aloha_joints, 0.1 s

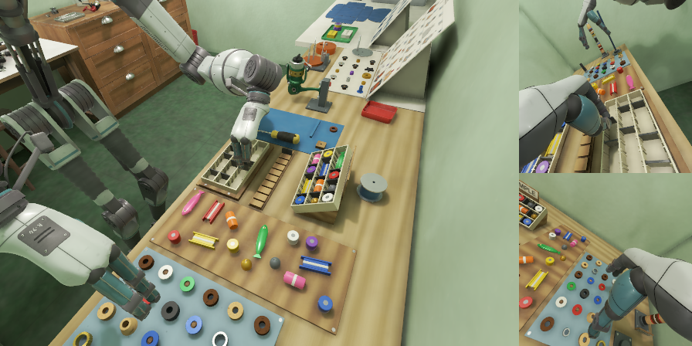R joints 26 34 3 129 30 -93 19, 583 -333 171, 0 0 -100, 100 0 0, 119, tips 21 -14 152, 30 130 154, 6 130 155. L joints 33 29 -20 111 69 -77 -44, 571 94 53, 1 -19 -98, -25 95 -19, 0, tips 21 -50 152, 25 -67 154, 9 -55 79. Torso joints 493. Base. Camera 876 -366 582, -33 60 -73, 89 45 -3
[0.583, 0.510, -0.340, 1.932, 1.203, -1.345, -0.767, 0.00, 0.021, -0.050, 0.152, 0.025, -0.067, 0.154, 0.009, -0.055, 0.079, 0.456, 0.601, 0.045, 2.258, 0.529, -1.621, 0.339, 1.00, 0.021, -0.014, 0.152, 0.030, 0.130, 0.154, 0.006, 0.130, 0.155, 0.493, 0.000, 0.000, 0.000]

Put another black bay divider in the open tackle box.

[0.581, 0.509, -0.342, 1.927, 1.201, -1.341, -0.772, 0.00, 0.024, -0.065, 0.147, 0.028, -0.053, 0.148, 0.009, -0.055, 0.079, 0.456, 0.601, 0.045, 2.257, 0.529, -1.621, 0.339, 1.00, 0.021, -0.014, 0.152, 0.030, 0.130, 0.154, 0.006, 0.130, 0.155, 0.493, 0.000, 0.000, 0.000]
